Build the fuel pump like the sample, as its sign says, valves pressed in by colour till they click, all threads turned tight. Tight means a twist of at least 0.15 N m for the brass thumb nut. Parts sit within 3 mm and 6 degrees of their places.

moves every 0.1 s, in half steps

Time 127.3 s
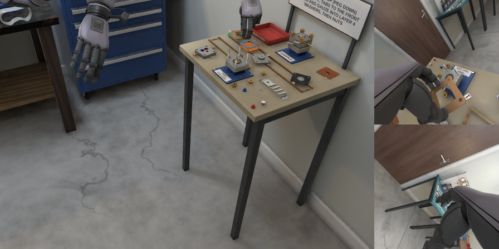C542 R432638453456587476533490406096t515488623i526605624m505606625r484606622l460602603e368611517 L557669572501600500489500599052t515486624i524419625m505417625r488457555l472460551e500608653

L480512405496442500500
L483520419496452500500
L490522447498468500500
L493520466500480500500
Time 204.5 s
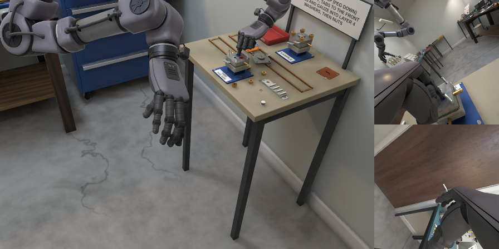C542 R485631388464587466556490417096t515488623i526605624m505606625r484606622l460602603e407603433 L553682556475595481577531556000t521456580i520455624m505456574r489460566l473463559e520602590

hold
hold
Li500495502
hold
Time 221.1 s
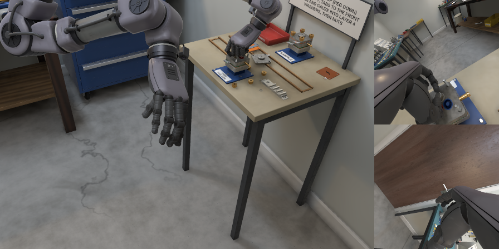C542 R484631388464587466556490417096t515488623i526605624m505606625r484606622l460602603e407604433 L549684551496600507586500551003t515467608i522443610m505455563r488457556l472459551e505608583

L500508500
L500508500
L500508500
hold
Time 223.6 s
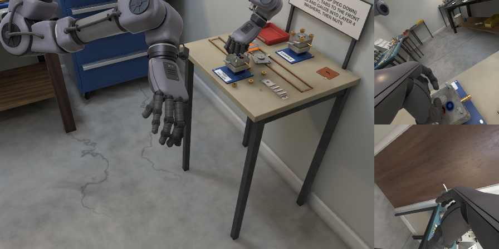C542 R484631388464587466556490417096t515488623i526605624m505606625r484606622l460602603e407604433 L549681551496600507586500550007t515469608i522438610m505456574r489460566l473463559e504607585

hold
Lt500501501i500499502m500500501
Lt500507508i501490510m500499511
Lt499522515i502474516m500489532
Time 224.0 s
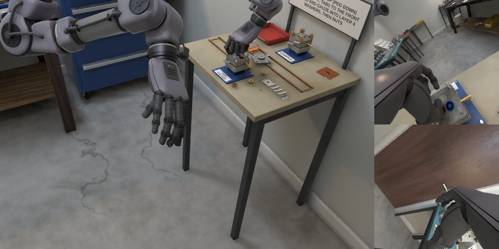C542 R484631388464587466556490417096t515488623i526605624m505606625r484606622l460602603e407604433 L549681551496600507586500551014t515473613i523432617m505457581r489460566l473463559e504607585

Lt500534514i503464512m500461547
Lt500534507i503469504m500441538
Li501485499m500453519
Lt500511498i501493498m500471503
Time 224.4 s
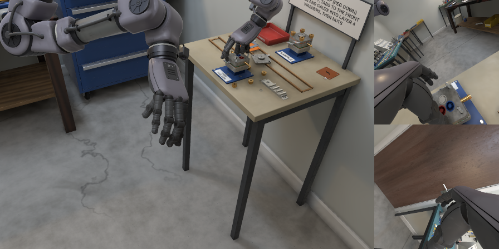C542 R484631388464587466556490417096t515488623i526605624m505606625r484606622l460602603e407604433 L549681551496600507586500551095t515510624i526397625m505402626r489460566l473463559e504607585

Lm500489500
hold
hold
hold
L500492500t501493502i499506502m500502500
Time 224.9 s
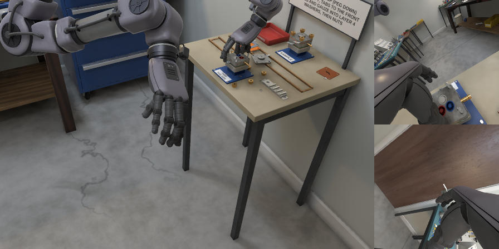C542 R484631388464587466556490417096t515488623i526605624m505606625r484606622l460602603e407604433 L549681551496600507586500551096t515512623i526394624m505394626r489460566l473463559e504607585

L500482502500498500500t501489502i499510502m500505500
L503480508500488500500t500487501i499512501m500508500
L507482517500476500500t500489500i499511500m500510500
L514484529500458498500t500497500i500502500m500511500
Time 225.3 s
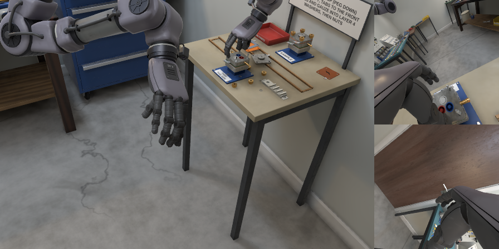C542 R484631388464587466556490417096t515488623i526605624m505606625r484606622l460602603e407603433 L550677553495600507580500560077t515497624i525408626m505404626r489460566l473463559e505604592

L519484539498442498500t500497500i500502500m500504500
L520482547498432498500i500502500m500504500
L520482549498428498500t500495500i500500499m500500499
L520484547498428498500t500491500i500501500m500503500r500500499l500500499
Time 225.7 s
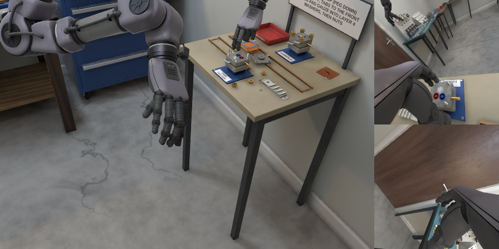C542 R484631388464587466556490417096t515488623i526605624m505606625r484606622l460602603e407603433 L553674561494600504547499588072t515496624i524410626m505408625r489460566l473463559e508588613

L520488547498428498500t500501500i500501500m500502500r500500501l500500501
L522490546498426496500t500503500
L522492546498428496500r500500501l500500501
L520496547500428496500
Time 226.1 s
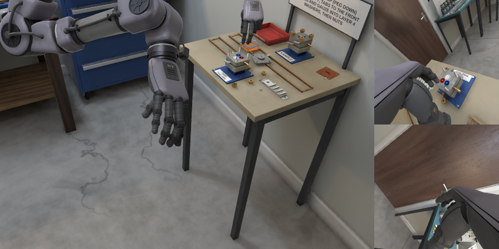C542 R484631388464587466556490417096t515488623i526605624m505606625r484606622l460602603e407603433 L558671572494600500490500600071t515496625i524410626m505410625r489460566l473463560e512569627

L520500549502428496500
L520502545502432496500
L520500543500436496500
L517500539500440496500
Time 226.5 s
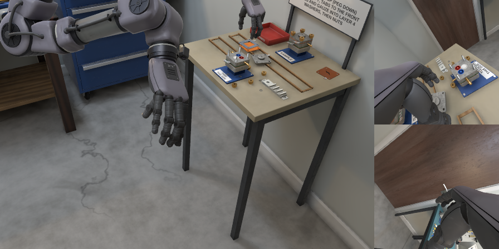C542 R484631388464587466556490417096t515488623i526605624m505606625r484606622l460602603e407603433 L562671581496600498445499583071t515496625i524410626m505410625r489460566l473463560e508561632

L513502535500446498500
L513506531502448498500
L515508531502452498500
L512510525502458496500
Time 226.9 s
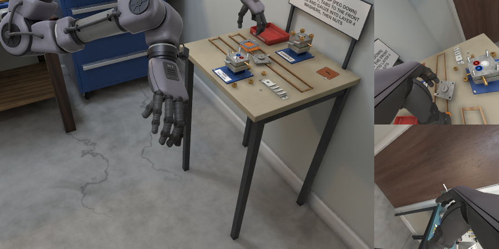C542 R484631388464587466556490417096t515488623i526605624m505606625r484606622l460602603e407604433 L565671587497600498421499562071t515496625i524410626m505410625r489460566l473463560e496567630

L512512525502458496500
L510514527502456498500
L513520531502450500500
L517526535500442498500
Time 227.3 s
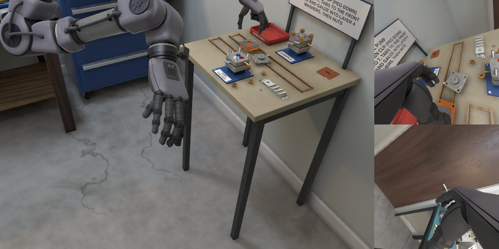C542 R484631388464587466556490417096t515488623i526605624m505606625r484606622l460602603e407604433 L568675594499600499404499529071t515496625i524410626m505410625r489460566l473463560e491572627

L519532537500434498500
L522536542502430500500
L519536541502434500500
L517534537504438500500
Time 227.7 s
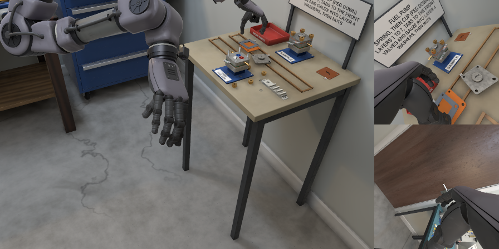C542 R484631388464587466556490417096t515488623i526605624m505606625r484606622l460602603e407604433 L572682603500600499402500481071t515496625i524410626m505410625r489460566l473463560e488582619

L512526529504452500500
L509516517502470500500
L505508510500486500500
hold
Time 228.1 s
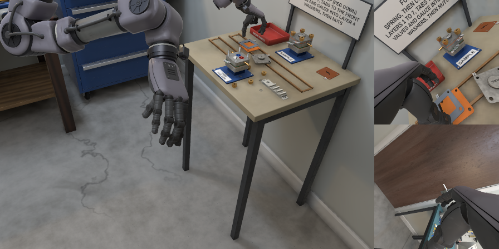C542 R484631388464587466556490417096t515488623i526605624m505606625r484606622l460602603e407604433 L573686606500600500408500462071t515496625i524410626m505410625r489460566l473463560e489587614

hold
hold
L500514500500498500500
L500530502500496500500
L498546502500496500500
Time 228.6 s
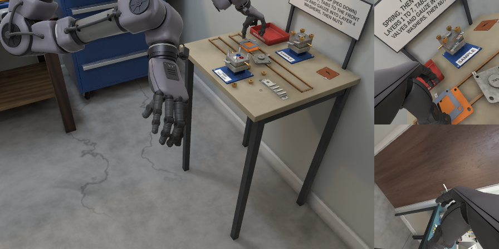C542 R484631388464587466556490417096t515488623i526605624m505606625r484606622l460602603e407604433 L573689606500600500408500461071t515496625i524410626m505410625r489460566l473463560e489590612

L498552502500496500500
L498542500
L500526500500498500500
L500510500
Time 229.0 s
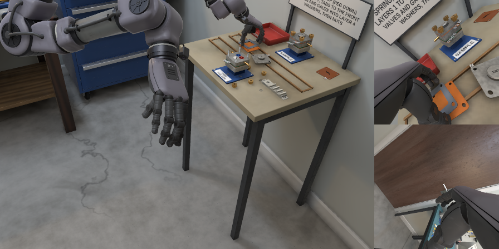C542 R484631388464587466556490417096t515488623i526605624m505606625r484606622l460602603e407604433 L573697606500600500409500459071t515496625i524410626m505410625r489460566l473463560e490596605

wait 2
L500500502
Lt500499500m500502500
Lt500495500i500504500m500505500
L500500502t500492500i499507500m500508500
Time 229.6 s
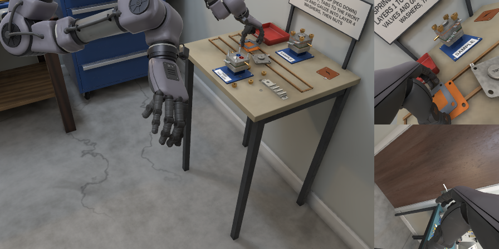C542 R484631388464587466556490417096t515488623i526605624m505606625r484606622l460602603e407604433 L573697606500600500409500459068t515495625i524411626m505412625r489460566l473463560e490596605

Lt500490500i499510500m500510500
L500500502t500489500i499511500m500511500
Lt500497500i500504500m500505500
Lt500501500i500500499m500501500
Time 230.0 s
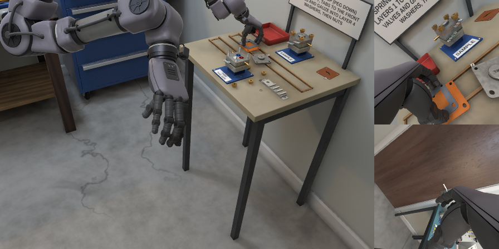C542 R484631388464587466556490417096t515488623i526605624m505606625r484606622l460602603e407604433 L573697607500600500409500459054t515489625i523420626m505420626r489460566l473463560e490596605

Lt501492499i500503499m500504498r500500498l500500498
Lt501484498i499507499m500507498r500500497l500500497
L500496500t501479497i499510499m500510497
L500486500r500500497l500500497
L500470500r500500497
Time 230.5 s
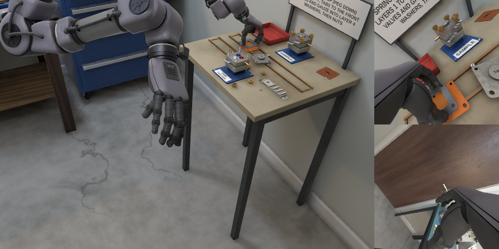C542 R484631388464587466556490417096t515488623i526605624m505606625r484606622l460602603e407604433 L573696607500600500409500459054t513489624i523420625m505420625r489460563l473463557e490595606

L500452496500502500500l500500498
L497430490500506500500r500500497l500500498
L493410485500512500500l500500498
L488406473500520500500
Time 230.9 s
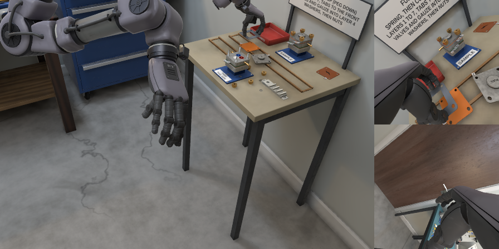C542 R484631388464587466556490417096t515488623i526605624m505606625r484606622l460602603e407603433 L573685605500600500408500461054t513489624i523420625m505420625r489460560l473463555e488585617

L481420459500530500500r500499497l500499498
L473446440500540500500
L463470423498554500500
L461488419498564500500r500499499l500499499
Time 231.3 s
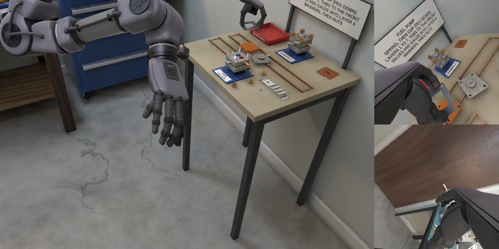C542 R484631388464587466556490417096t515488623i526605624m505606625r484606622l460602603e407604433 L567670593500600500400500491054t513489624i523420625m505420625r488459557l473462552e486573625

L461496423500568500500
L469500436500570500500
L478502452498570500500
L485500465498570500500t502482497i499510499m500511499r500499499l500499499
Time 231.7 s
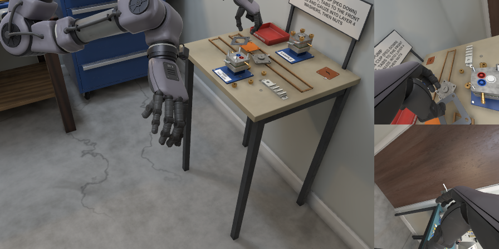C542 R484631388464587466556490417096t515488623i526605624m505606625r484606622l460602603e407604433 L560669579501600501408500540028t515471622i523429624m505429623r488458556l472461552e483573624

L490500475498566500500t500510502i500496501m500496502r500502510l500502508
L492500481498554500500
L495500490500530500500
hold
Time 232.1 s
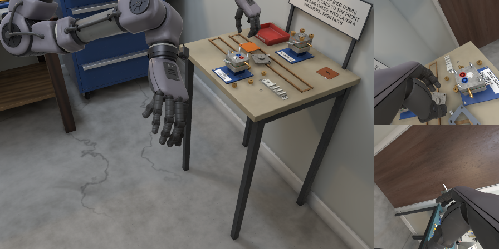C542 R484631388464587466556490417096t515488623i526605624m505606625r484606622l460602603e407604433 L559669575501600499429501571039t515480624i523426625m505426625r489460566l473463559e489570627

hold
hold
L500502500500492500500t500502500i500499500m500499500
L498506502500482500500t500505500i500495500m500495500
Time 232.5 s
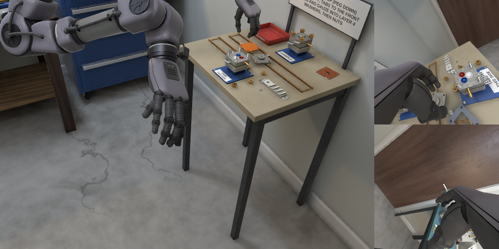C542 R484631388464587466556490417096t515488623i526605624m505606625r484606622l460602603e407604433 L559669575501600500429501571041t515481624i523425625m505425625r489460566l473463560e489571627

L497512506500464500500t500508500i501492500m500492500
L495518508500448500500t500511500i501490500m500490500
L493520509500438500500t500510500i501491500m500491500
L495522508500432498500
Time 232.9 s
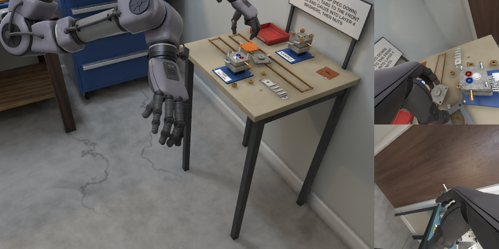C542 R484631388464587466556490417096t515488623i526605624m505606625r484606622l460602603e407604433 L558672576500600500412500547059t515490624i524416625m505416625r489460566l473463560e479578620

L495522510500430498500
L495522508500428498500
L495522508500430498500
L495522508500430500500
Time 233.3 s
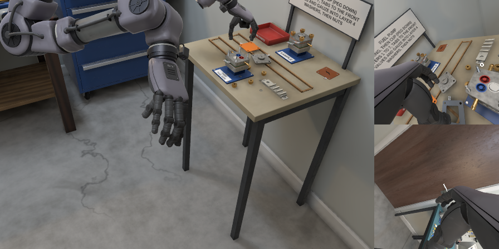C542 R484631388464587466556490417096t515488623i526605624m505606625r484606622l460602603e407604433 L556677578501600500400501498068t515495624i524412625m505412625r489460566l473463560e470587609

L493522511500428500500
L495522510500430500500
L495522510500430500500
L495522508502432500500
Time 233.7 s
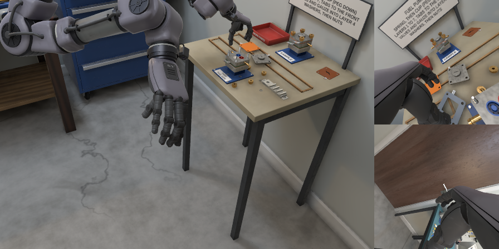C542 R484631388464587466556490417096t515488623i526605624m505606625r484606622l460602603e407604433 L555682581501600500418501443068t515495624i524412625m505412625r489460566l473463560e468596596

L495520508502434500500
L497518508500442500500
L497514508500456500500
L498508504502474502500
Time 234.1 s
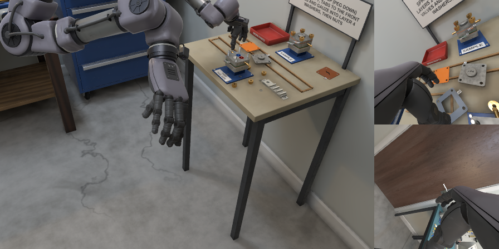C542 R484631388464587466556490417096t515488623i526605624m505606625r484606622l460602603e407604433 L554686582502600501448502415068t515495624i524412625m505412625r489460566l473463560e471602588

L498504502502488502500
L502502500500496500500
hold
L500500500
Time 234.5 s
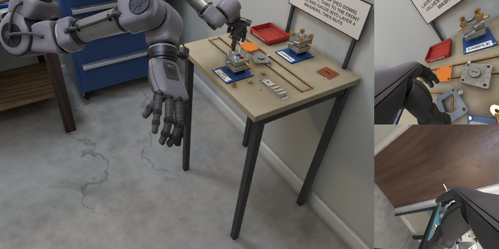C542 R484631388464587466556490417096t515488623i526605624m505606625r484606622l460602603e407604433 L554686583501600501453502412068t515495624i524412625m505412625r489460566l473463560e473603586

L500502500
L500514500
L500528500
L498542500
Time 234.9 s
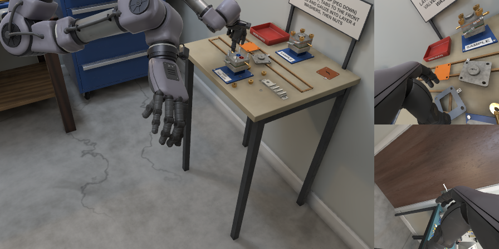C542 R484631388464587466556490417096t515488623i526605624m505606625r484606622l460602603e407604433 L554689583501600501453502412068t515495624i524412625m505412625r489460566l473463560e473604585

L498552500
L498544498
L500526498
L500510500
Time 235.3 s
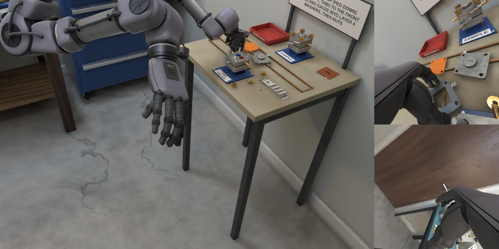C542 R484631388464587466556490417096t515488623i526605624m505606625r484606622l460602603e407604433 L554698582501600501453502412068t515495624i524412625m505412625r489460566l473463560e476606581

hold
hold
L500500500t500496500i500504500m500503500
Lt500492500i499507500m500507500
L500502500t500489500i499510500m500510500
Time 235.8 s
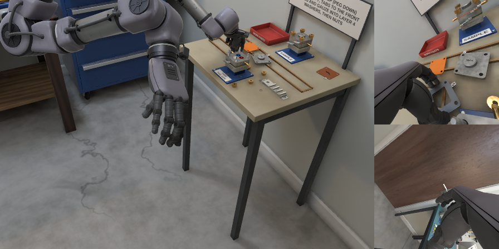C542 R484631388464587466556490417096t515488623i526605624m505606625r484606622l460602603e407604433 L554698582501600501453502412059t515490624i524417625m505416625r489460566l473463560e476606581

Lt500494500i500502500
Lt500495500i500501500m500502500r500500499
Lt501489499i500503500m500504499r500500497l500500498
Lt501482497i499508499m500507498
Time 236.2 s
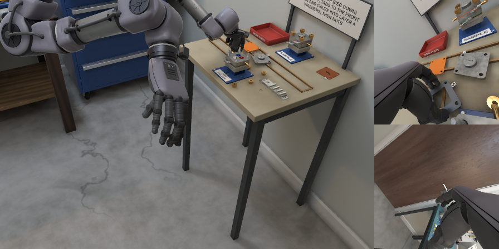C542 R484631388464587466556490417096t515488623i526605624m505606625r484606622l460602603e407604433 L554698582501600501453502412053t515487624i523420625m505418625r489460564l473463559e476606581

Lr500500497l500500497
Lr500500497
Ll500500498
Lr500500497l500500498
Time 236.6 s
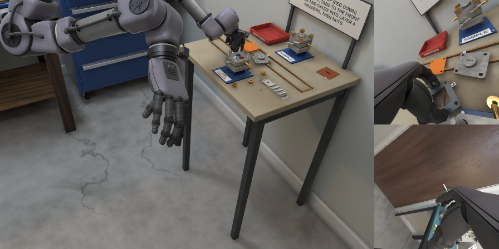C542 R484631388464587466556490417096t515488623i526605624m505606625r484606622l460602603e407604433 L554698582501600501453502412053t514486624i524420625m505418625r489460561l473463556e476606581

Lr500500497l500500498
hold
L500496500r500499497l500499498
L498488500
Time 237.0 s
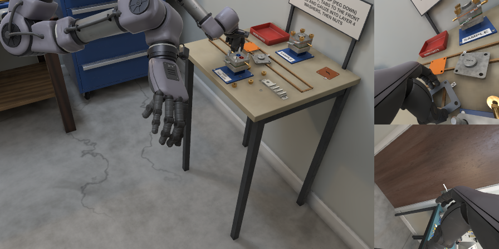C542 R484631388464587466556490417096t515488623i526605624m505606625r484606622l460602603e407604433 L554698582501600501453502412053t514486624i524420625m505417625r489460558l473463554e476606581

L500470500500502500500
L500452498500504500500r500499499l500499498
L502430496500510500500
L499410492500518500500
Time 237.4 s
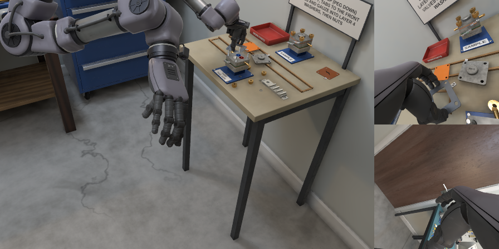C542 R484631388464587466556490417096t515488623i526605624m505606625r484606622l460602603e407604433 L554686582501600501448502414053t514486624i524420625m505417625r488458556l473461552e472603586

L499406488500526500500
L499416482500536500500r500499499l500499499
L498440478500546500500
L498466472500556500500
